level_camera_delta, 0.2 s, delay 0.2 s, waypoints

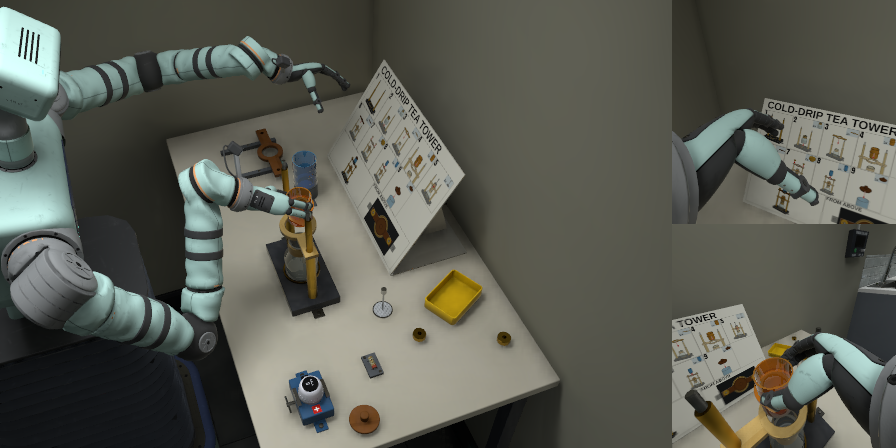R -91 1007 959, 46 65 60, 80 0 -60, 44, tips 13 10 104, 17 67 105, 3 66 105. L -19 973 1245, 64 64 -43, -56 0 -83, 81, tips 13 11 103, 18 -89 104, 3 -89 105. Base. Camera 2012, -1 75 67, 100 1 0

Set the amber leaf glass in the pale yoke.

R500500499500500500485t501521497i500486498m500493498 L500500500500500500499t500500500i500500500m500501501 B500500500
